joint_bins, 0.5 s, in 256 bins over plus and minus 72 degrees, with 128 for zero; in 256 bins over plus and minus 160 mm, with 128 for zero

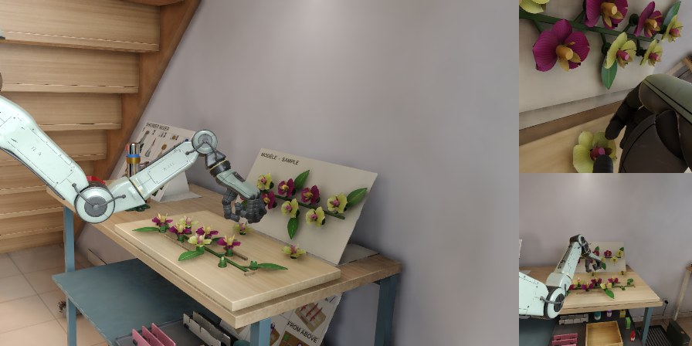R joints -8 35 89 -22 -94 32, 758 35 57, -1 0 -100, 86 -51 -1, 11, tips 22 35 129, 23 78 131, 8 53 89, -13 48 79. Torso joints 546. Camera 424 -1309 481, 26 95 -19, 96 -26 5

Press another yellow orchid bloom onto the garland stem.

128 127 127 128 130 129 24 128 128 128 128 127 128 128 128 128 128 128 128 128
